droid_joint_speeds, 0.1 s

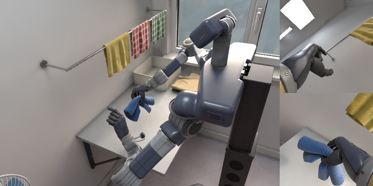R joints 44 90 -108 114 -146 59 -86, 502 -111 990, 14 14 -98, 99 -1 14, 22, tips 16 27 125, 21 64 125, 4 64 125, -13 60 122, -27 61 109. L joints 56 58 -133 90 -101 -90 133, 509 153 1081, 98 -14 16, 17 12 -98, 39, tips 14 -9 124, 15 -84 125, 6 -44 74, -10 -40 66, -21 -39 59. Torso joints 630. Base. Camera -113 825 1808, 44 -70 -56, -87 -49 -7

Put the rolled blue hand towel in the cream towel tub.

[0.48, 0.48, 0.38, 0.42, 0.49, -0.05, -0.19, 0.92, 0.000, 0.000, 0.000, 0.000, 0.000, 0.000, 0.000, 0.000, 0.000, 0.000, 0.000, 0.000, 0.000, 0.000, 0.000, 0.00, 0.00, 0.00, 0.00, 0.00, 0.00, 0.00, 0.59, 0.000, 0.000, 0.000, 0.000, 0.000, 0.000, 0.000, 0.000, 0.000, 0.000, 0.000, 0.000, 0.000, 0.000, 0.000, 0.000, 0.000, 0.000, 0.00]
